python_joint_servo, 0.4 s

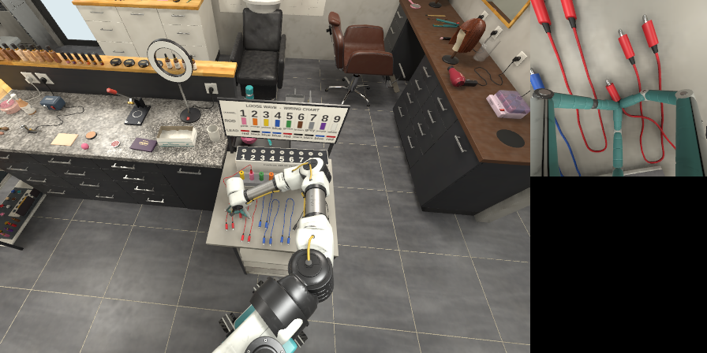R joints 70 55 -106 106 67 -63 57, 494 -288 860, 0 0 -100, 100 2 0, 0, tips 0 -6 164, 9 3 166, -4 0 167. Torso joints 533. Base. Head -42 57. Camera 27 -56 2043, 40 -35 -85, -66 -75 0
arm.servo_j([1.214, 0.956, -1.854, 1.849, 1.178, -1.095, 0.997])
arm.gripper.move(0.000)
arm.move_thumb(0.000, -0.006, 0.164)
arm.move_index(0.009, 0.003, 0.166)
arm.move_middle(-0.004, 0.000, 0.167)
torso.move(0.533)
base.move(0.000, 0.000, 0.000)
head.move(-0.725, 1.003)

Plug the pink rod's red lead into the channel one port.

arm.servo_j([1.215, 0.957, -1.853, 1.849, 1.179, -1.097, 0.996])
arm.gripper.move(0.009)
arm.move_thumb(0.000, -0.015, 0.166)
arm.move_index(0.013, 0.007, 0.166)
arm.move_middle(-0.012, 0.007, 0.166)
head.move(-0.723, 1.003)
